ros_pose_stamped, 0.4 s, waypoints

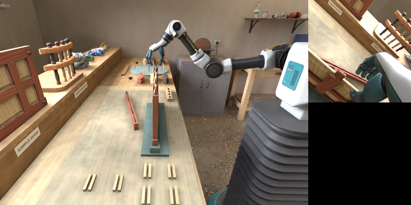R 657 -301 350, 1 0 -100, 99 15 1, 37, tips 15 21 125, 21 73 126, 4 74 125, -13 74 122, -28 76 109. Base. Camera 645 724 598, 2 -90 -44, -100 -2 1
pose: {position: {x: 0.6569, y: -0.3008, z: 0.3499}, orientation: {x: 0.650, y: 0.760, z: 0.005, w: 0.003}}
gripper: {position: 0.0372}
thumb: {thumb_x: 0.0150, thumb_y: 0.0211, thumb_z: 0.1246}
index: {index_x: 0.0211, index_y: 0.0730, index_z: 0.1258}
middle: {middle_x: 0.0036, middle_y: 0.0736, middle_z: 0.1255}
ring: {ring_x: -0.0127, ring_y: 0.0738, ring_z: 0.1216}
little: {little_x: -0.0278, little_y: 0.0759, little_z: 0.1088}
base: {forward: 0.0000, left: 0.0000, turn_left: 0.000}

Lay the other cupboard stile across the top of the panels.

pose: {position: {x: 0.6591, y: -0.3099, z: 0.3693}, orientation: {x: 0.612, y: 0.774, z: 0.126, w: -0.104}}
gripper: {position: 0.0402}
thumb: {thumb_x: 0.0151, thumb_y: 0.0198, thumb_z: 0.1246}
index: {index_x: 0.0211, index_y: 0.0740, index_z: 0.1258}
middle: {middle_x: 0.0037, middle_y: 0.0747, middle_z: 0.1255}
ring: {ring_x: -0.0127, ring_y: 0.0749, ring_z: 0.1215}
little: {little_x: -0.0278, little_y: 0.0769, little_z: 0.1087}
base: {forward: 0.0000, left: 0.0001, turn_left: 0.000}
